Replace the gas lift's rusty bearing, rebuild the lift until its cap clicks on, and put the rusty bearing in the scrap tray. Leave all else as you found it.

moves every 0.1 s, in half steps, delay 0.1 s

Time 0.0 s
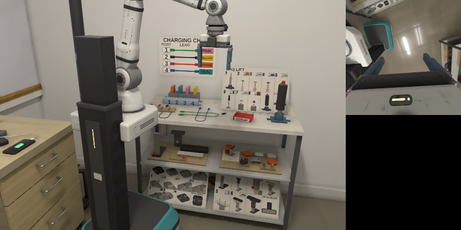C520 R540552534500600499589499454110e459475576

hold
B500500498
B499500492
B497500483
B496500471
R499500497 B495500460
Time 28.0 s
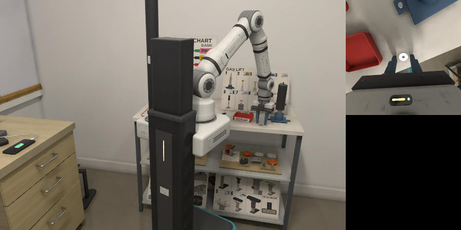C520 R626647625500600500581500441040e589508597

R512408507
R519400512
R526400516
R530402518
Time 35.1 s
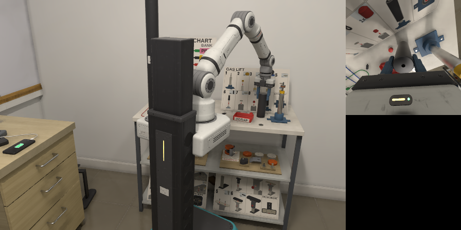C520 R636624660500600500581500441050e583510607

R500502500
hold
hold
R500498500
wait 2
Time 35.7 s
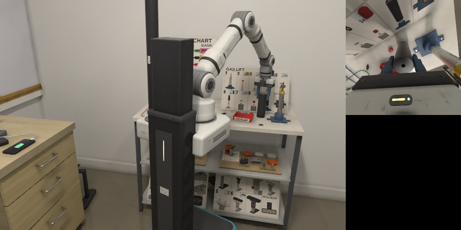C520 R636624660500600500581500441050e583510607

hold
R500500500500500500514
hold
hold
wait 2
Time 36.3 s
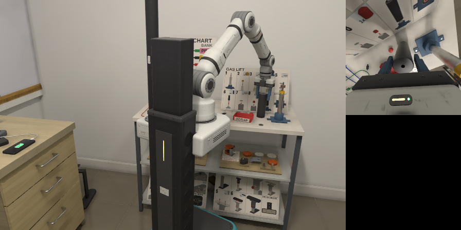C520 R636624660500600500581500441064e583510607

hold
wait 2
R498488499
R498472499
R498450499
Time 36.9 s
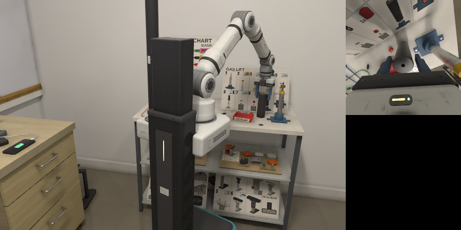C520 R635621660500600500581500441064e582509607

R503432499500500500472
R506418496
R512408492
R521408484
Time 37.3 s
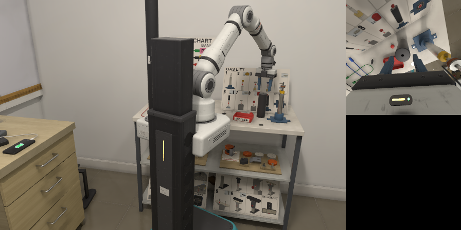C520 R637604659500600500580500441044e578502602

R533416474
R548430465
R557442458
R564464452
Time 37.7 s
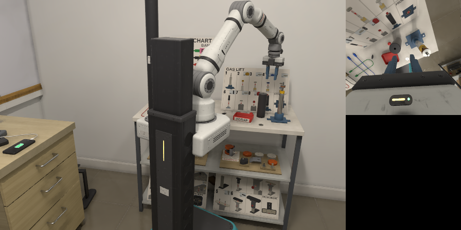C520 R646588652500600500580500441036e579499596

R564486450
R551514462500498500500
R533534476
R515546489
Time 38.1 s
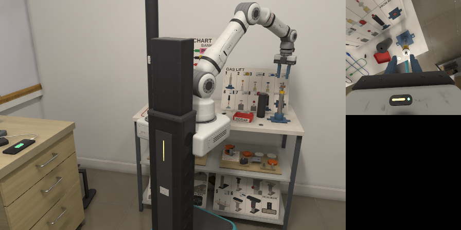C520 R657590644499600500581501441036e585502593

R504546495
R499532497
R500516500
R500506500
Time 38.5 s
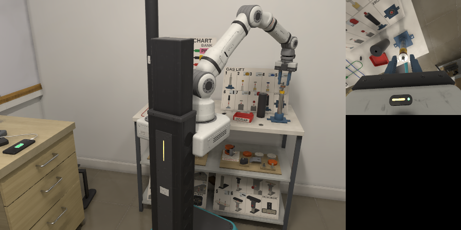C520 R657597644500600500581500441036e587504594

hold
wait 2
R500500500
R500500500500500500464
hold
